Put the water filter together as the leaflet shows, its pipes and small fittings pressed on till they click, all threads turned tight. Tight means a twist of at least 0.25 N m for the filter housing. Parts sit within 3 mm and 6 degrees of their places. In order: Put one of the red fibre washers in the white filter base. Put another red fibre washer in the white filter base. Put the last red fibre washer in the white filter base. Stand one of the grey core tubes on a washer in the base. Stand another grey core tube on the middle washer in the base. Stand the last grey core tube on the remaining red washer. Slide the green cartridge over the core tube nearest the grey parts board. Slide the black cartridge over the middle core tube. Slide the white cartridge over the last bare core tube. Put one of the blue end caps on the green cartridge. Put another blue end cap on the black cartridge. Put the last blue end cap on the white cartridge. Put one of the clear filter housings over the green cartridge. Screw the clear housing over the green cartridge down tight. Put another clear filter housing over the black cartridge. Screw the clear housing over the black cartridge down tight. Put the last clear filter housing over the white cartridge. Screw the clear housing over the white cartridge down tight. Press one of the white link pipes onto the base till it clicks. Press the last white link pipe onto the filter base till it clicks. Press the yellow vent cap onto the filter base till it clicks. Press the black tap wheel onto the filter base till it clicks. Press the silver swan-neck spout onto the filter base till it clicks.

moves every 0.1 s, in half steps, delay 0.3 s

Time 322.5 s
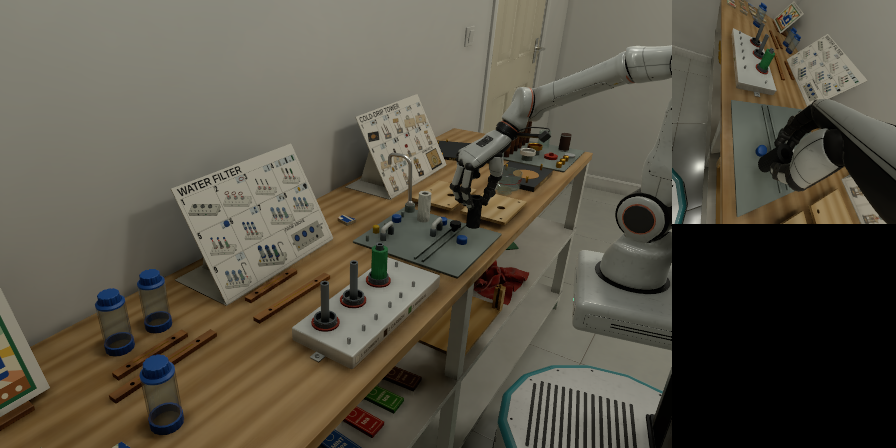C526 R597649597500600500404500474029t521540676i534590678m508591678r486559580l469559573e690547541

R410466410
R409472409
R409474409
R409474409
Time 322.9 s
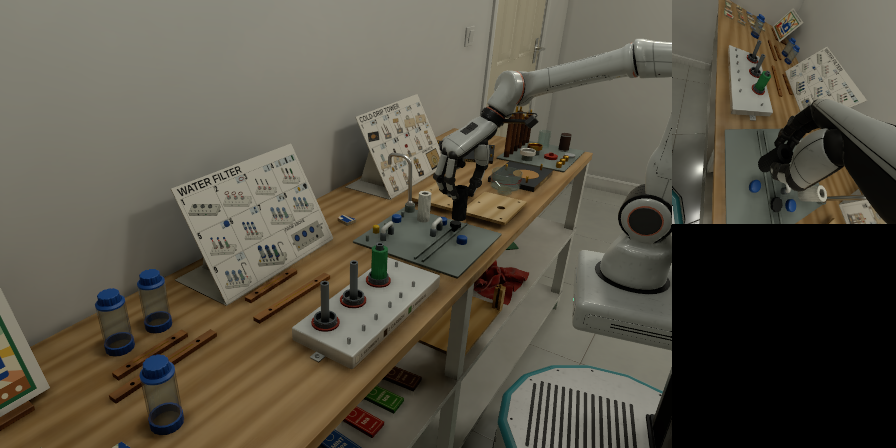C526 R581637581501600501404501474029t521540676i534590678m508591678r486560580l469560573e694547539

R409476409
R410476410
R412474409
R409474409
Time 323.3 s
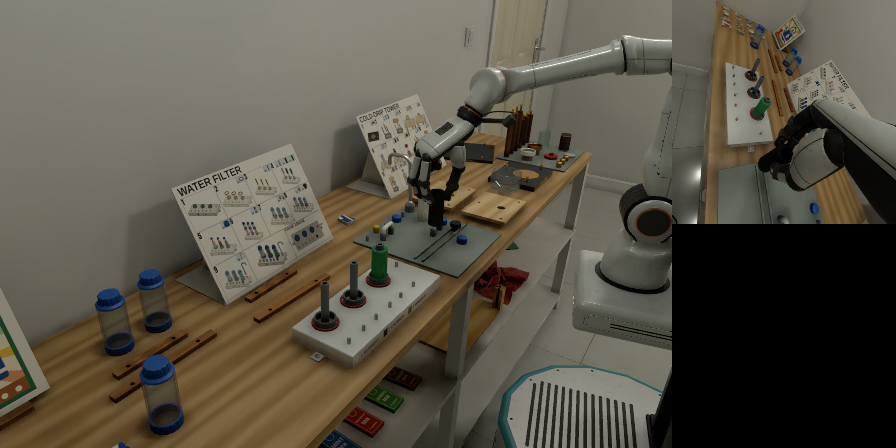C526 R561631561502600501404502474029t521540676i534590678m508591678r486560580l469560573e688547544

R409476409
R409476409
R411476412
R414476415
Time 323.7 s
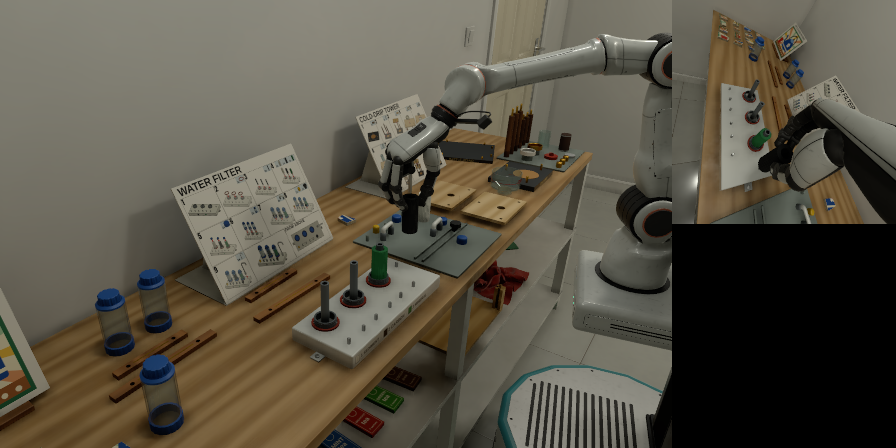C526 R539625538502600501404502474029t522540676i534590678m508591678r486560580l469560573e670548546

R422480422498498504500
R433486433
R446500446
R459518461
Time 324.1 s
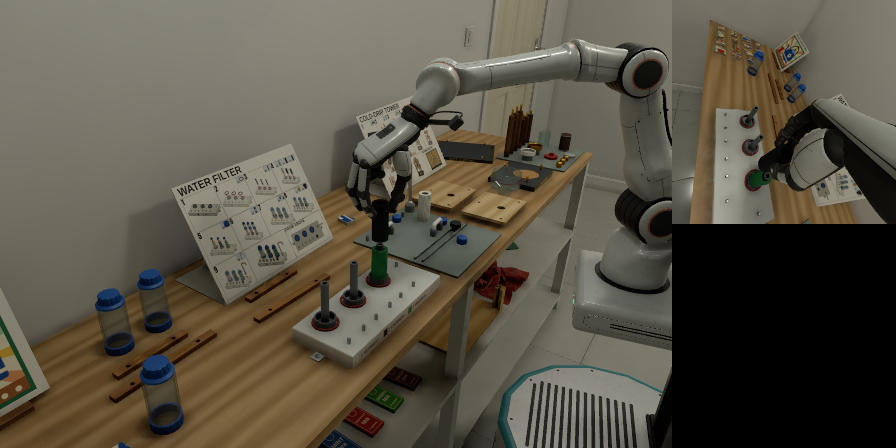C526 R522621521502600501404502474029t522540676i534590678m508591678r486560580l469560573e657552543

R480530480
R494530495
R501518504
Rt500514497i498492498r500502499
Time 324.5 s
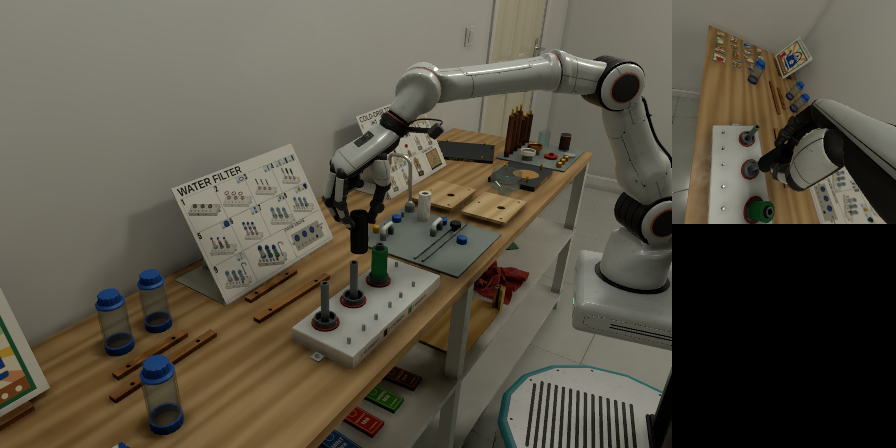C526 R511622510501600501404501473029t522541676i534590678m508591678r486560580l469560573e644558539

R502498503
hold
hold
hold
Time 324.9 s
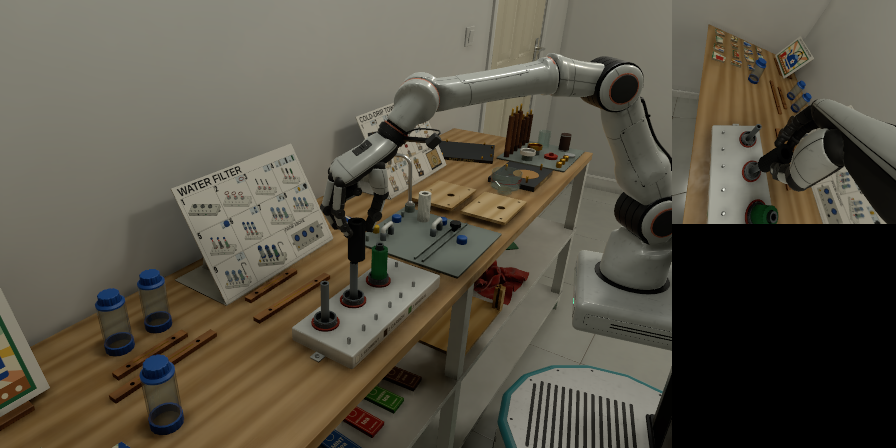C526 R511625510500600500404500473029t521540676i534590678m508591678r486561579l469560573e643558539

hold
hold
R504496502
hold
R504496502
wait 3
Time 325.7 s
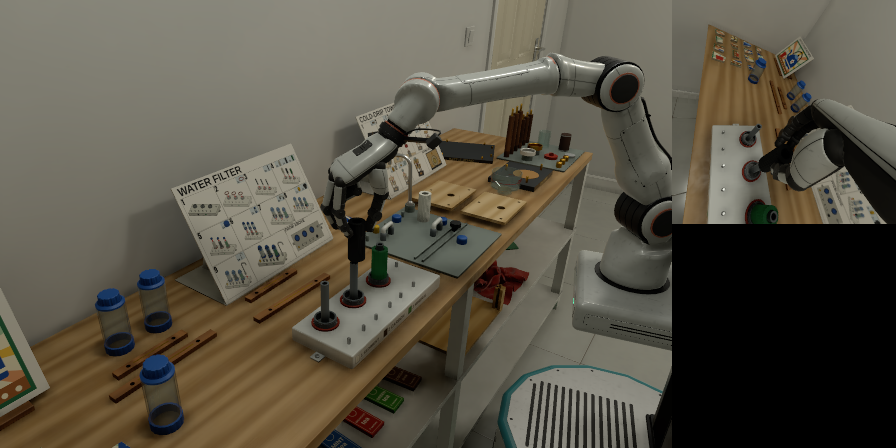C526 R511626510500600500404500473029t520540677i533590678m508591678r486561579l469560573e643558539

Rt502515496
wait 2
R501500502
R501504502
R498506501
R498506501
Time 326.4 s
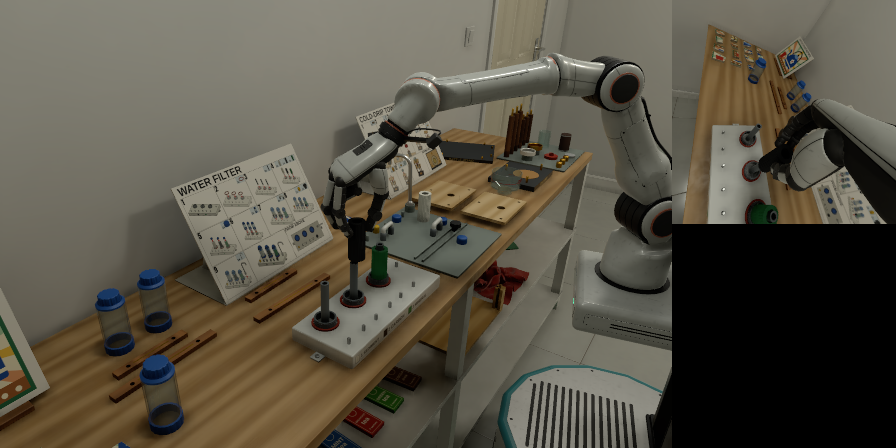C526 R511626510500600500404500473029t521541676i533590678m508591678r486561579l469560573e643558539

R498506501
R500506503
R500508503
R500508503
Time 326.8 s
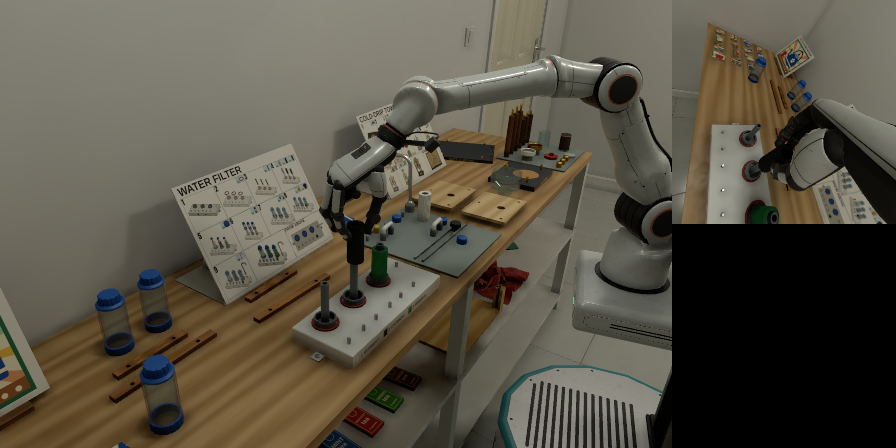C526 R510628510500600500404500473029t521541676i533590678m508591678r486561579l469560573e643558539

R501508502
R503506500
R504504499
R503502500
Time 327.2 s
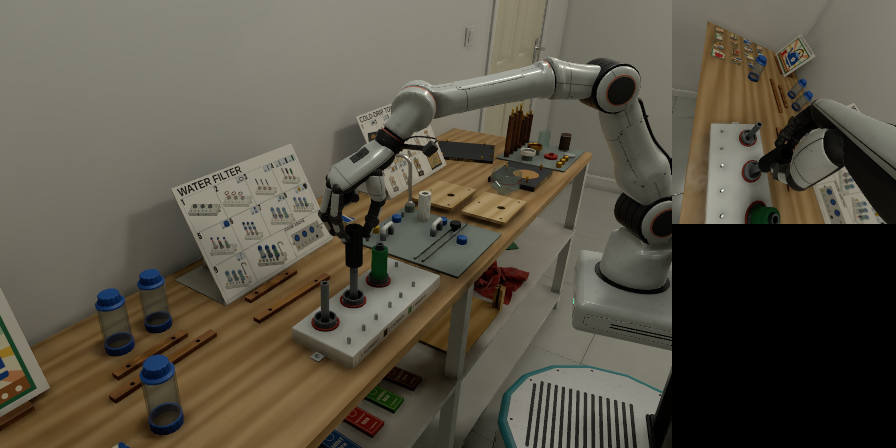C526 R510630510500600500404500473029t521541676i533590678m508591678r486561579l469560573e642559539

hold
hold
hold
R504514502
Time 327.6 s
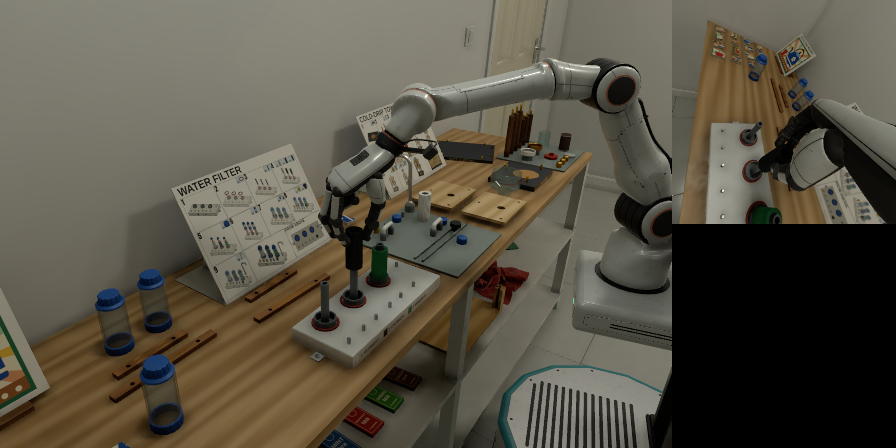C526 R510631510500600500404500473029t521541676i533590678m508591678r486561579l469560573e642559539

R503534500
R503552500
R503556500
R504554502
R503550500
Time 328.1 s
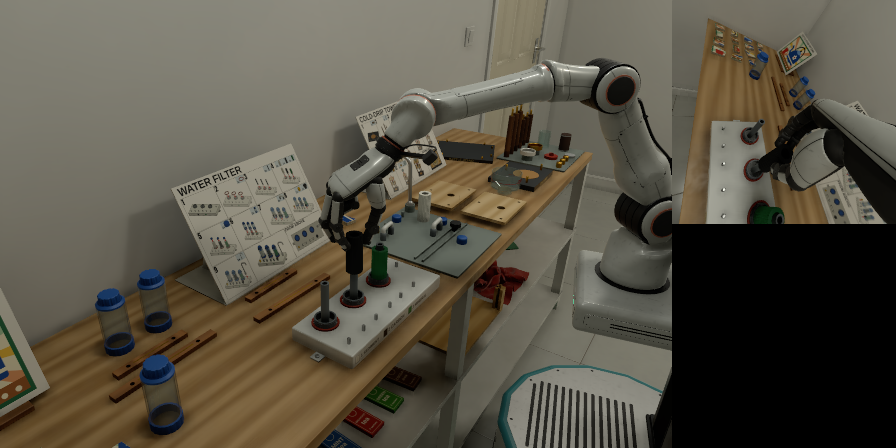C526 R510635510500600500404500473029t521541676i533590678m508591678r486561579l469560573e641559539

R503542500
R503534500
R504524502
R503516500
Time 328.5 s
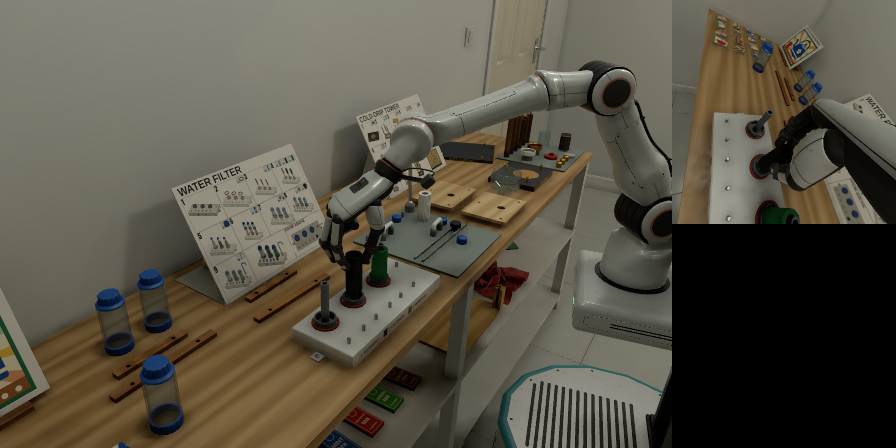C526 R510647510500600500404500473029t521541676i533590678m508591678r486561579l469560573e639560538

R503506500
hold
hold
R501500502t502511497i499493498m500495498
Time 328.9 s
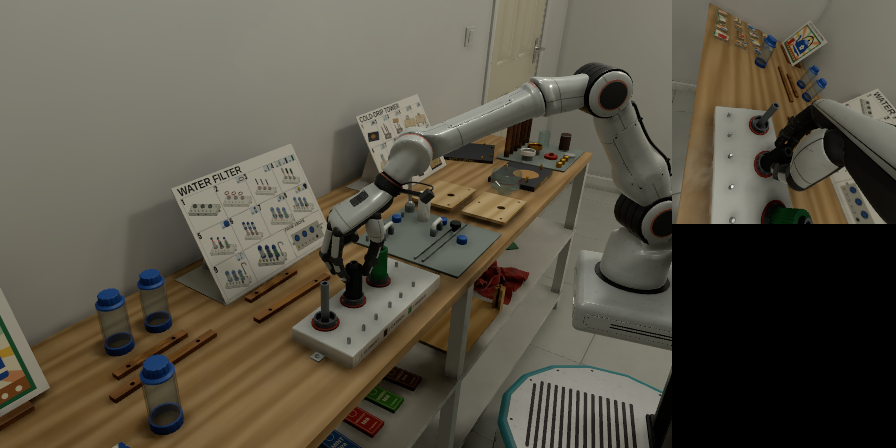C526 R510654510500600500404500473029t521541676i533590678m508591678r486561579l469560573e638561538

Rt501504499i500498499m500498499
Rt500499500i500501500m500501500
Rt500499500i500502500m500502500
Rt500499500i500502500m500502500
Rt500498500i500503500m500503500
Rt500495500i500507500m500506500r500499502l500499502
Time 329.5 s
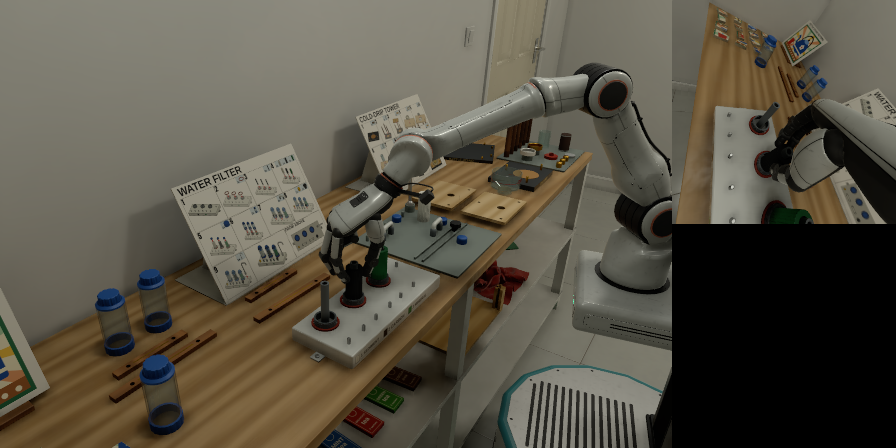C526 R510654510500600500404500473031t521539677i534591678m508592678r486561579l469560573e638561538

Rt500494500i500507500m500506500l500500504
Rt500497500r500497508l500498505
Rr500498505l501497508
Rt501501500r500498509l502496505
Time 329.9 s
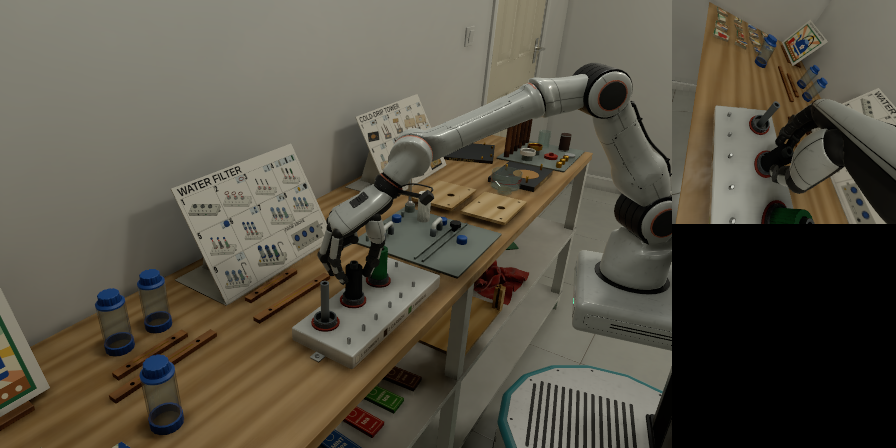C526 R510654510500600500404500473040t521535677i534596678m508597678r486561580l468559574e638561538

Rr500499507l501499503
Rr500499506l501500502
Rl500500503
hold
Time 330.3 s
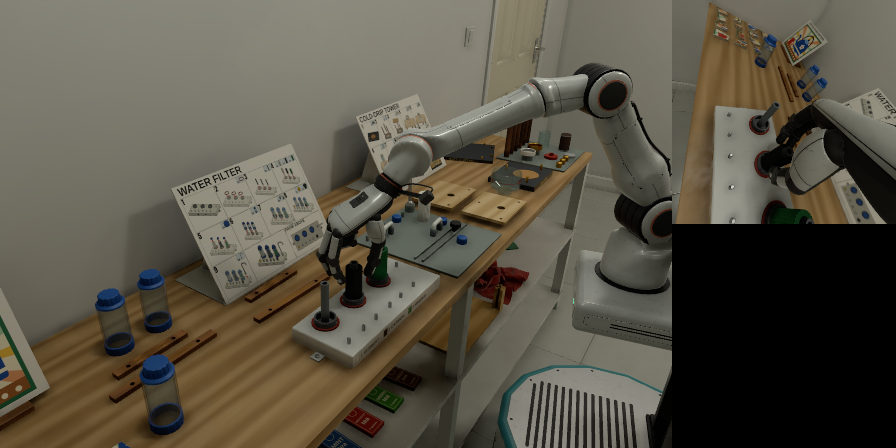C526 R510654510500600500404500473045t521533676i534599678m508599678r486558589l469556581e638561538

R503494500t500499500i500501500m501501500
R503474500l501500501
R504448505
R509426515
R519418534500498500500
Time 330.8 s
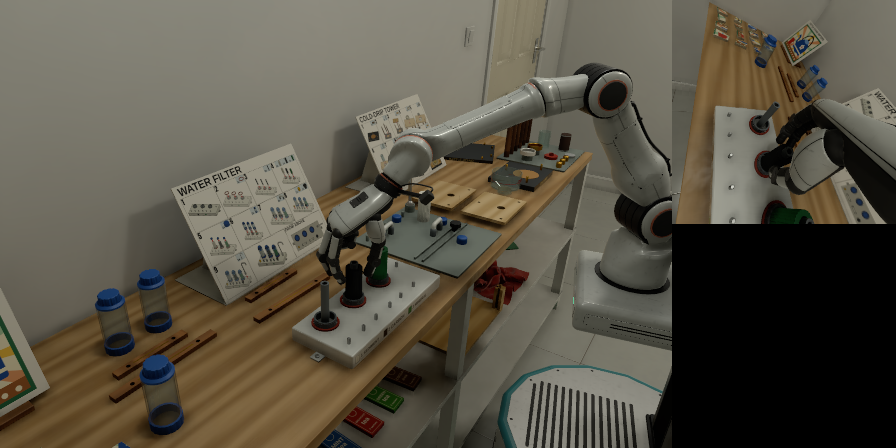C526 R510654510500600500404500473045t521533676i534600678m509600678r486557593l469556584e639561538

R537440570500492500500
R553472601500488500500
R561496618499486498500
R562502619499482498500
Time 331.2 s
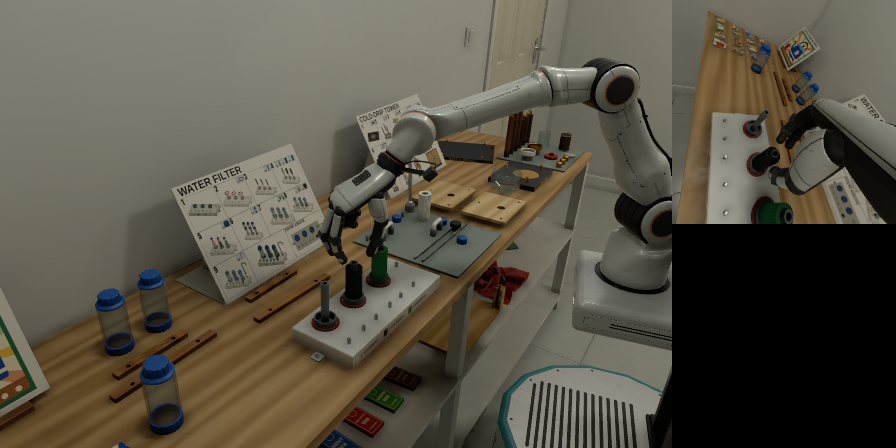C526 R511641513500600500404500472046t521533676i534600678m509600678r486557593l470556585e643558540

R562506619500480497500
R562508619500480497500
R561508622500480497500
R561508622500480497500
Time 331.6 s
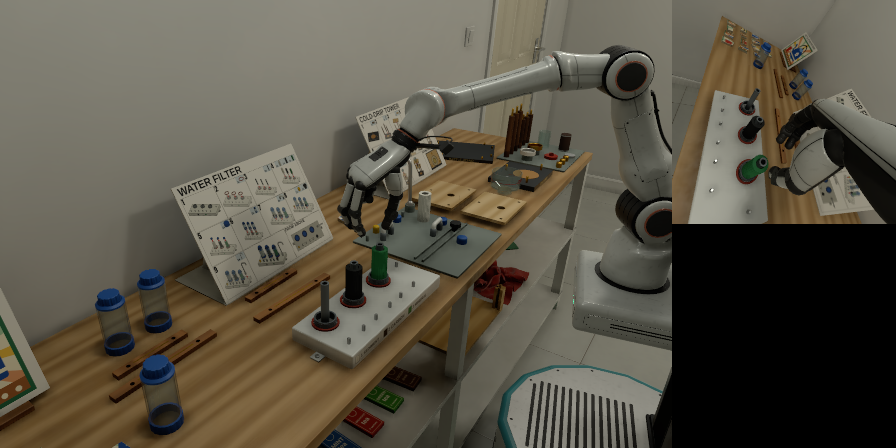C526 R523637537498600500408498462046t521533676i534600678m509600678r486557593l470556585e653553547

R562508619499478496500
R562508619501478494500
R562508619502478496500
R562510619500478497500
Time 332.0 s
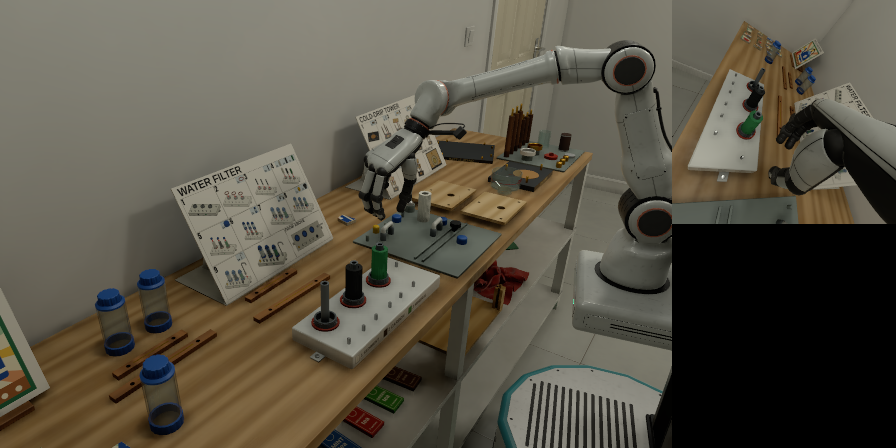C526 R535639563498600500415498448046t521533676i534600678m509600678r486557593l470556585e657552554

R561510618500480497500
R562508619502482496500
R562508616501482494500
R558510612499482496500
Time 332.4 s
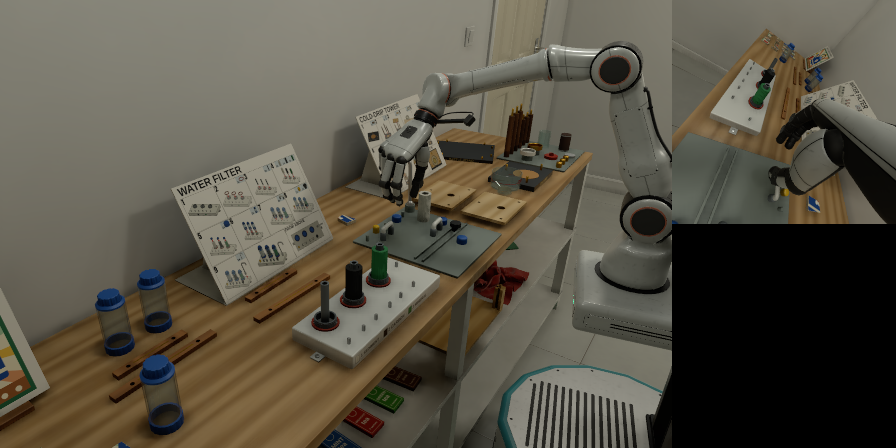C526 R548640588498600500425498434046t521533676i534600678m509600678r486557593l470556585e656554563

R554510605500486497500
R547512590500490497500
R539522571502492496500
R528536549502494496500
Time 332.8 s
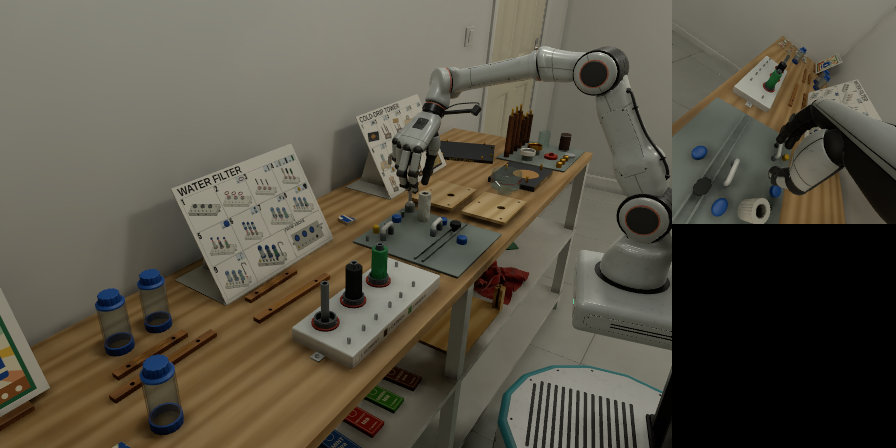C526 R560642613498600499435499424046t521533676i534600678m509600678r486557593l470556585e654559575

R515540526
R506534508
R502518499
R502506499
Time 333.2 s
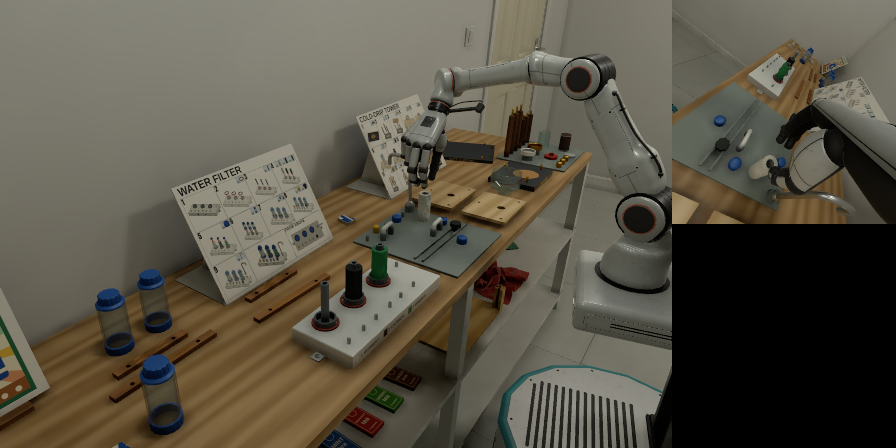C526 R568646629499600499439499420046t521533676i534600678m509600678r486557593l470556585e652564584

hold
hold
hold
hold
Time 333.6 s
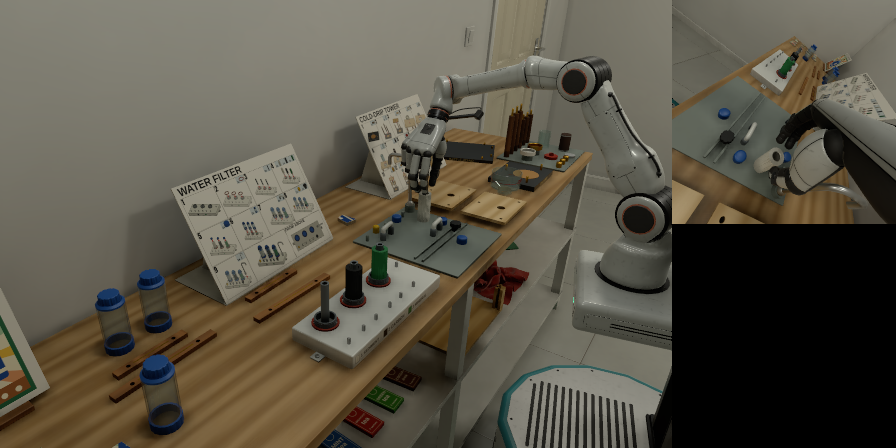C526 R568651631500600500440500420046t521533676i534600678m509600678r486557593l470556585e651565586

hold
R500498497
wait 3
R496510495
R494524492
R495534494
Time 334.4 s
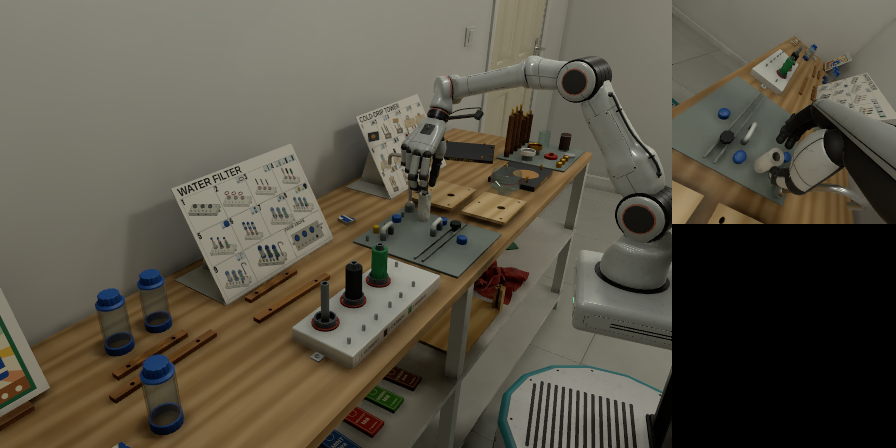C526 R568651630500600500440500420046t521533676i534600678m509600678r486557593l470556585e651565585

R500534497
R502528499
R502520499
hold
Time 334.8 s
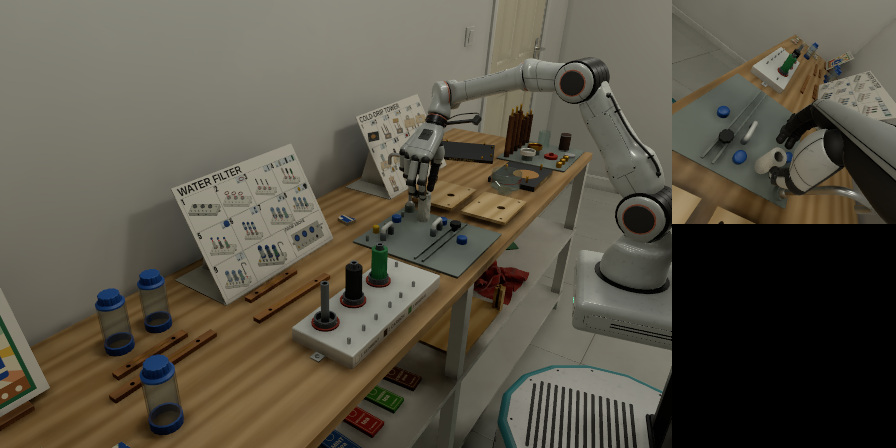C526 R567656630500600500440500420046t521533676i534600678m509600678r486557593l470556585e650566586

R502502499
hold
hold
Rt500505500i500495500m500495500
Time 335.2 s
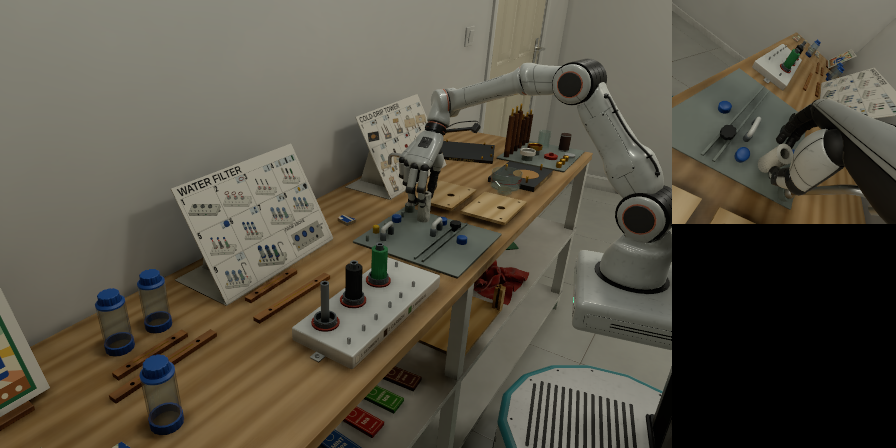C526 R567661630500600500440500420046t521533676i534600678m509600678r486557593l470556585e649567587

hold
Ri500495500m500495500
Rt500504500i500495500m500495500
Ri500495500m500495500
Rt500504500i500495500m500495500
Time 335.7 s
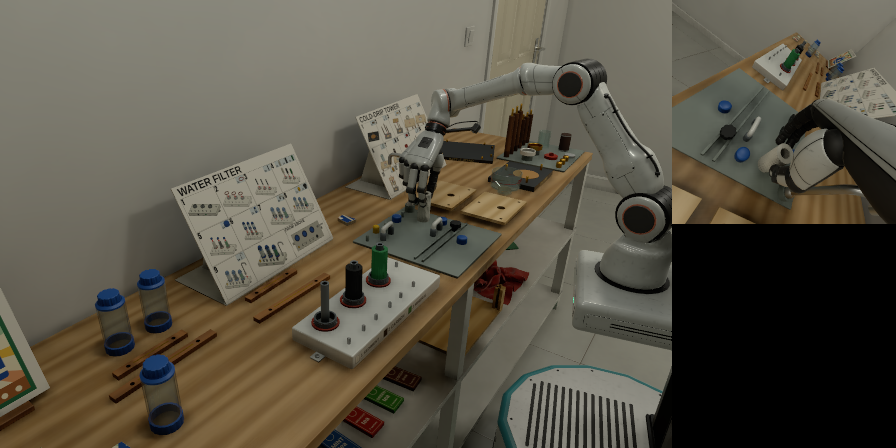C526 R567661630500600500440500420038t521537676i534596678m509596678r486557593l470556585e649567587

Rt500499500i500499500m500495500
Rt500503499i500498499m500499499
Rt501510497i499496498m499497498r500501497l500500497
Rt501515497i499494499m499496498r500500496l501500496
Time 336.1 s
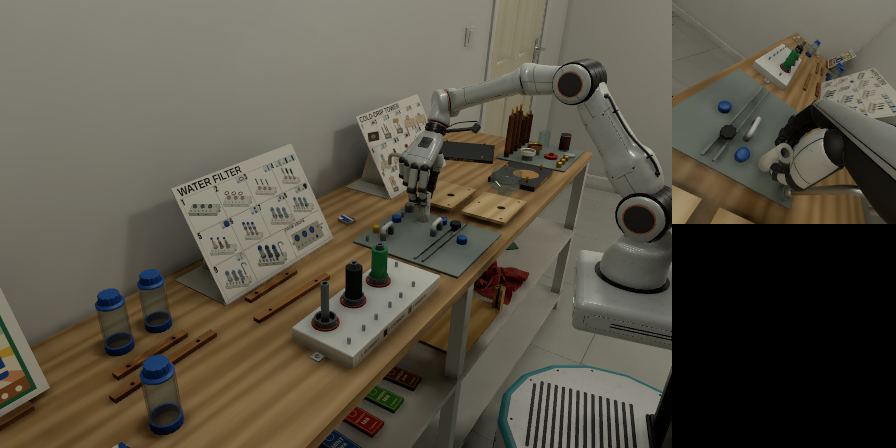C526 R567661630500600500440500420032t521539677i534592678m509591678r486557593l470556585e649567587

Ri499494498r500500496
Ri499493498m500495498r500500496l501501496
Ri499492498m500494498r500500496
Rr500501496l501501497
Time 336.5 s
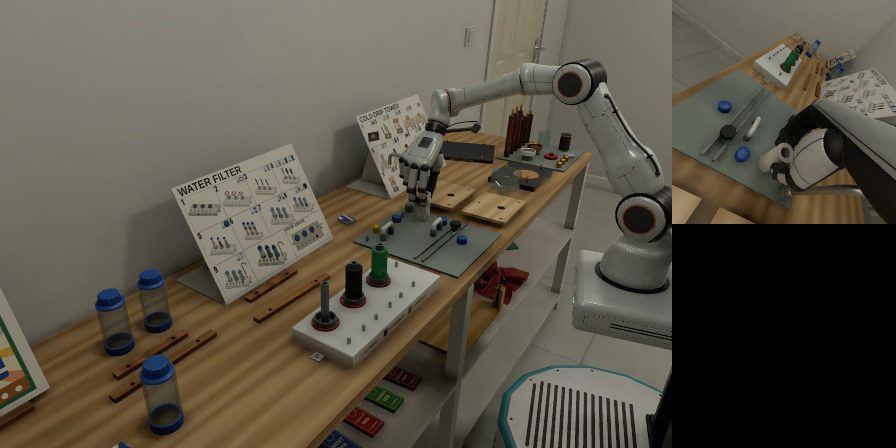C526 R567661630500600500440500420029t522541676i534591678m509591678r486557590l470556582e649567587

Rt501513497r500501496l500501497
R502490499r499501496l500501497
R502478499m500494498r499501496l500501497
R499462493r499501497l500501497
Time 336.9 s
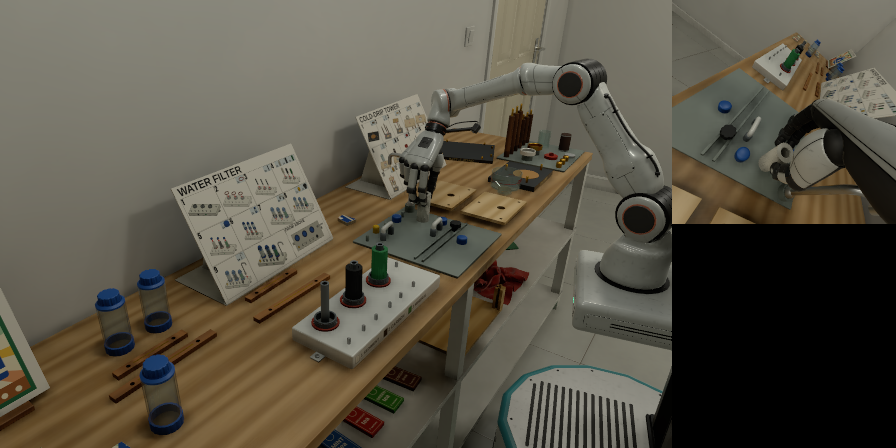C526 R567661630500600500440500420029t522540676i534591678m509590678r486558585l470557577e649567587

R492448483
R481442462500504500500r500502498l500501498
R468446436500506500500
R457454415500508500500
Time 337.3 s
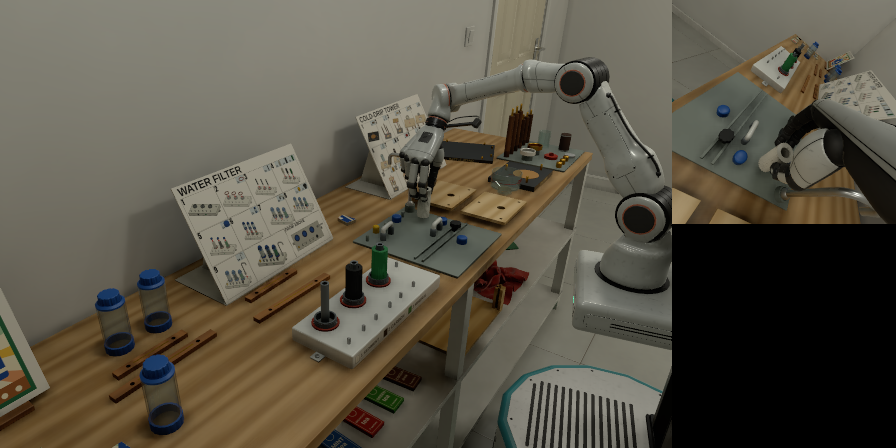C526 R567656629500600500440500420029t522540676i534591678m509590678r486559581l469558574e650566586

R449462401500512500500r499502499
R445466393500514500500
R444466389498514501500
R444466389500514503500
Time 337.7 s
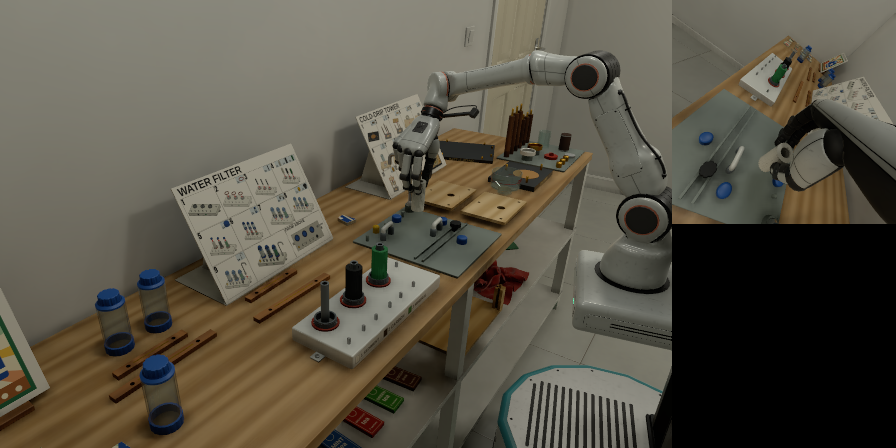C526 R559645614500600500435500424029t522540676i534591678m509590678r486560580l469559572e651561577

R445468393500516503500
R445468393500516503500
R445468393500516503500
R446468390498516504500
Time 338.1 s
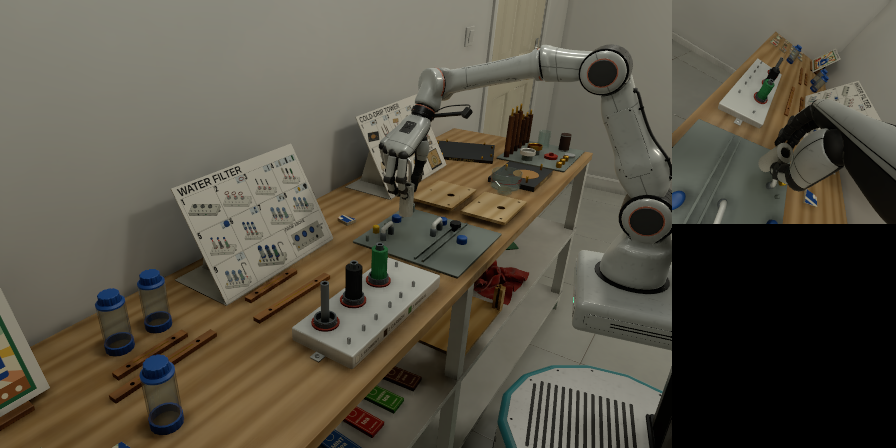C526 R547638590501600500427501431029t522540676i534591678m509590678r485561579l469559572e653556566

R447466392498518504500
R445466393500518503500
R445468393501516504500
R445468393499516506500
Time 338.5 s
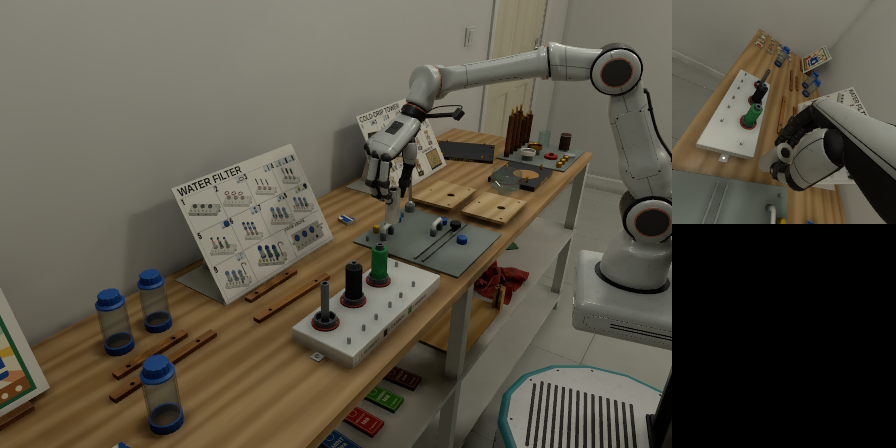C526 R535632566501600500419501441029t522540676i534591678m509590678r485561579l469559572e654554557

R444466389498518504500
R443468390500518503500
R444468392500516503500
R444468392500514503500
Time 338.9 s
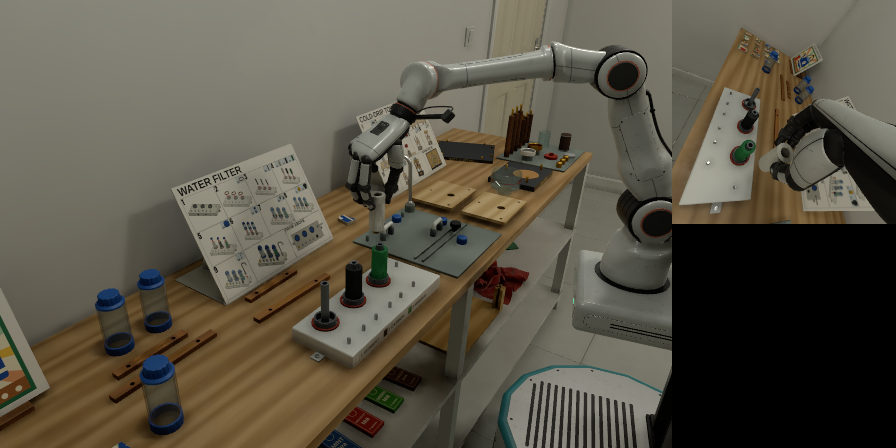C526 R523625542501600500412501452029t522540676i534591678m509590678r485561579l469559572e651554551

R444466392500514503500
R445470393500514503500
R449474398498512504500
R451484404498510504500t500514496
